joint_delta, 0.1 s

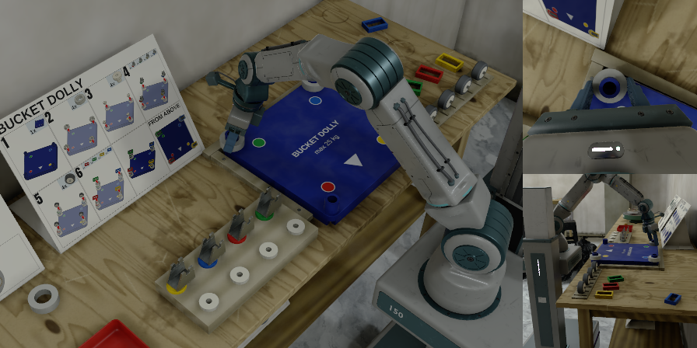R joints 69 36 -26 95 35 42 -53, 111 -595 54, 13 -24 -96, -87 -50 0, 56. Torso joints 452. Base. Camera 955 283 1200, -51 -47 -72, -69 73 1

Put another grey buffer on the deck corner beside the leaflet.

R500500500500500500500516 B500500500
